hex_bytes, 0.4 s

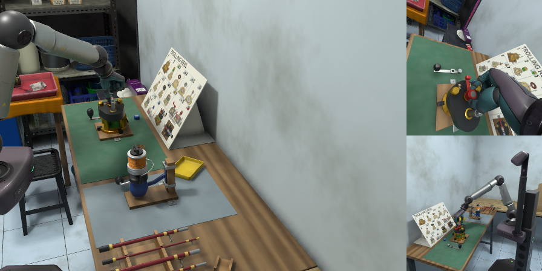R -345 650 1474, -1 100 1, 23 -1 97, 10, tips 9 29 125, 19 63 126, 7 44 70, -10 42 62, -22 41 55. Base. Camera 794, 1 48 88, 100 -3 0

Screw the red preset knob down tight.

800800800800800800DAE7DC71E8277D48D6836800800800800800800800800800800800800
